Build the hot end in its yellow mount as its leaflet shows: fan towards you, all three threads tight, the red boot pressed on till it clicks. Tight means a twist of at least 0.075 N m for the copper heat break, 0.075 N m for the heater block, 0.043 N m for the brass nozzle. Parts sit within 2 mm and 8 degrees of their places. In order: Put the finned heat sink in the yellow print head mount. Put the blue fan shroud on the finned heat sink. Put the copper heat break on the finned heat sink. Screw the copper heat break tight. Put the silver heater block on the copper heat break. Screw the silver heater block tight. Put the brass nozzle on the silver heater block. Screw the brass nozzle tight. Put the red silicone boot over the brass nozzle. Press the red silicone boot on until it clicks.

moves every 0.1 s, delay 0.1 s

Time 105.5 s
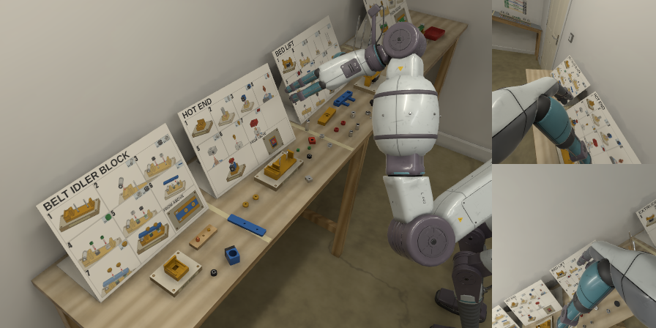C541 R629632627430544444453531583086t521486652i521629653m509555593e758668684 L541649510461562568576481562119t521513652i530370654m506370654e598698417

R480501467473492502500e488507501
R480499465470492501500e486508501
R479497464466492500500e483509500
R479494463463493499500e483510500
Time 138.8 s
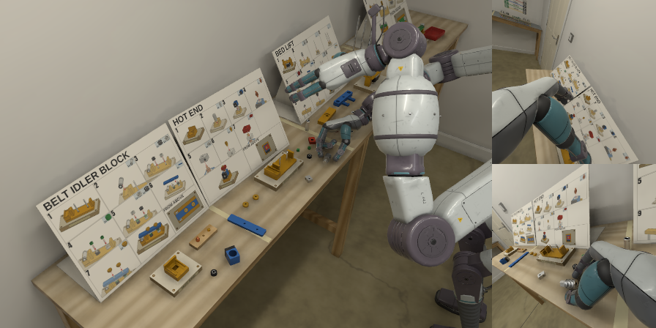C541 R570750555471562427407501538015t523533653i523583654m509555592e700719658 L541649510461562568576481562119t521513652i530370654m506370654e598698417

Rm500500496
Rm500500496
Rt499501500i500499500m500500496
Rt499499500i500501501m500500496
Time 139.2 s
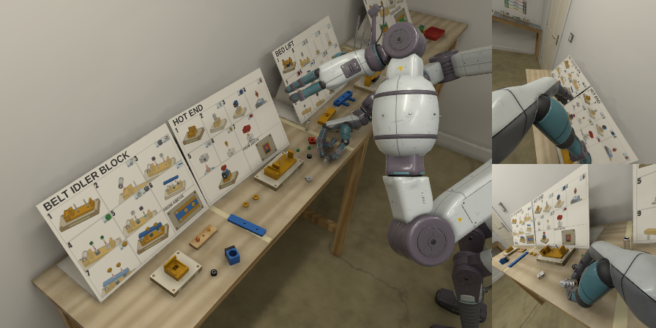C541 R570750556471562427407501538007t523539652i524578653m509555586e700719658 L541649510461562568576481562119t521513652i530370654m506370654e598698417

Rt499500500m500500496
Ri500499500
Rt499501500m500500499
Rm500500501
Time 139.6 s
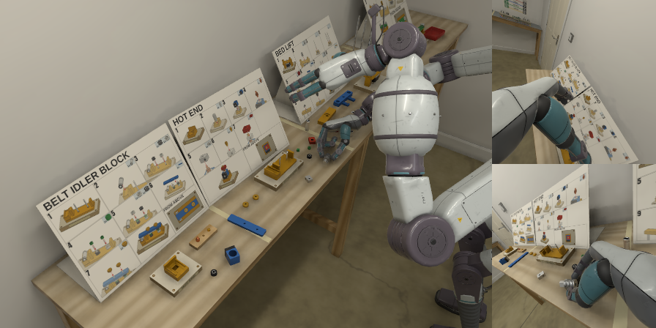C541 R570750556471562427407501538008t523539652i524579654m509555583e700719658 L541649510461562568576481562119t521513652i530370654m506370654e598698417

hold
Rt499501500
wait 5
Rt499503499i500497499
Rm500501498
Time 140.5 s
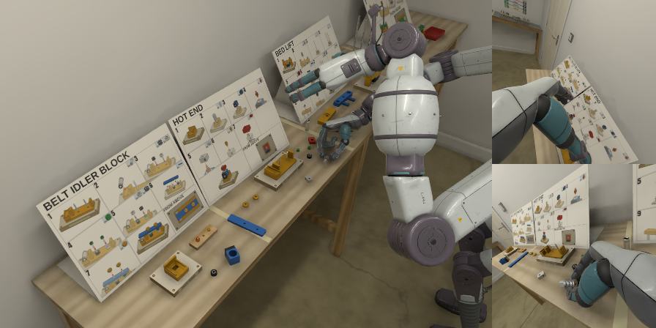C541 R570750556471562427407501538007t523539652i524579654m509555583e700719658 L541649510461562568576481562119t521513652i530370654m506370654e598698417

R500500500
R500499500m500501498
Rm500500498
R500499500
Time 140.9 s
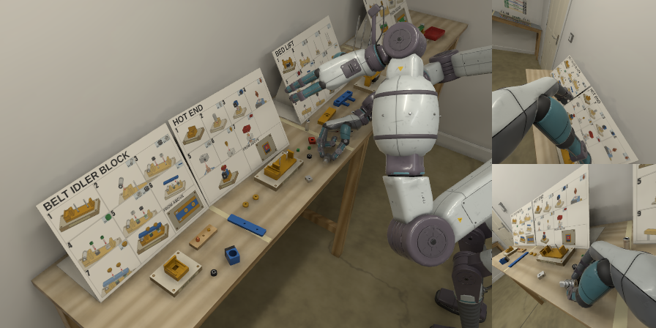C541 R570750556471562427407501538007t522539652i523578654m509556581e700719658 L541649510461562568576481562119t521513652i530370654m506370654e598698417

R500498500
hold
Rt501503500
hold
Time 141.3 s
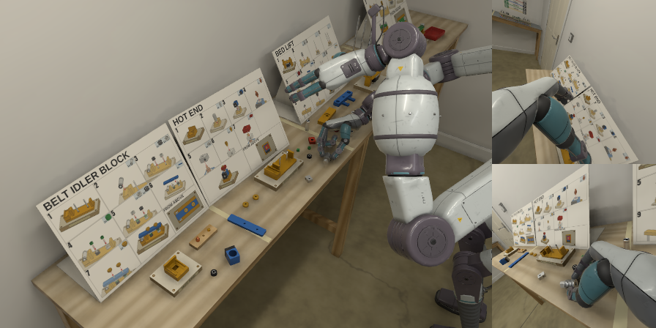C541 R570749556471562427407501538007t521539652i523578654m509555580e700719658 L541649510461562568576481562119t521513652i530370654m506370654e598698417

hold
Ri500497500
Rt501504499
hold
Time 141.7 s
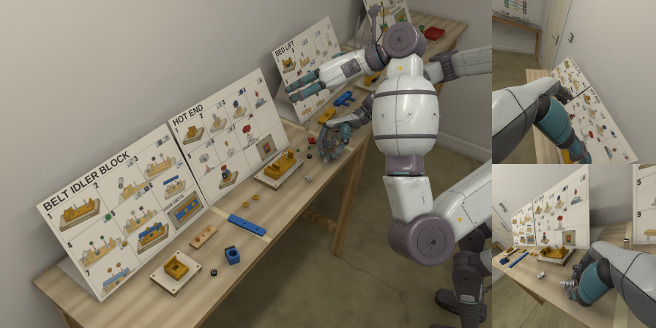C541 R570749556471562427407501538007t522540653i523579654m509555580e700719658 L541649510461562568576481562119t521513652i530370654m506370654e598698417

Rt501504499i501495499
hold
hold
R500498500
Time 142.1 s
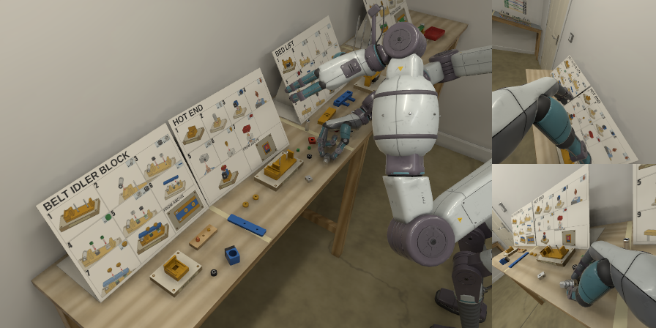C541 R570749556471562427407501538006t522540653i524578654m509555580e700719658 L541649510461562568576481562119t521513652i530370654m506370654e598698417

R500496500
R499493500
R498491501
R497490502
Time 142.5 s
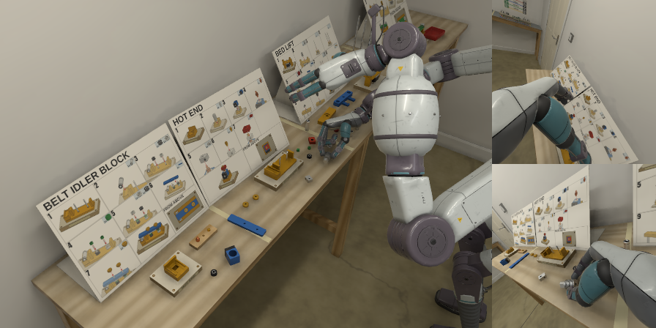C541 R570747556471562427407500538006t522540653i524578654m509555580e699718659 L541649510461562568576481562119t521513652i530370654m506370654e598698417

R497491502
hold
hold
hold
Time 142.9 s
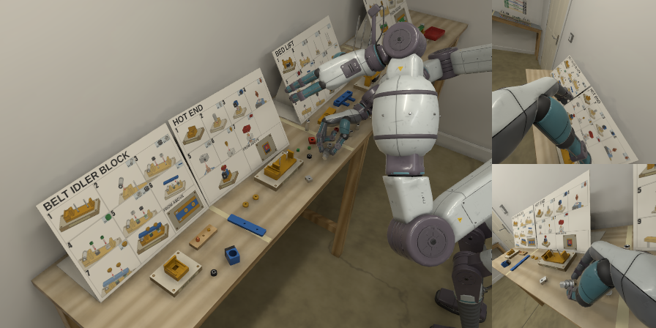C541 R569745556471562427407501538006t522540653i524578654m509555580e699717659 L541649510461562568576481562119t521513652i530370654m506370654e598698417

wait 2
R500497501501500500500
R500494501503500499500
R499490501506500498500e488484505
R498487501510499496500e481476506
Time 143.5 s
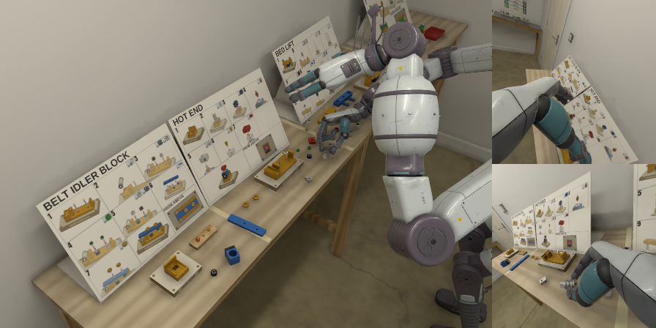C541 R569743557471565430407500538006t522540653i524578654m509555580e697714660 L541649510461562568576481562119t521513652i530370654m506370654e598698417

R497483502514498494500t501505499
R498481503517497493500t501507499i500494499m500500499
R498480504520496493500t502508498i501492498
R498481505521495492500t501509497i501491497e466458500
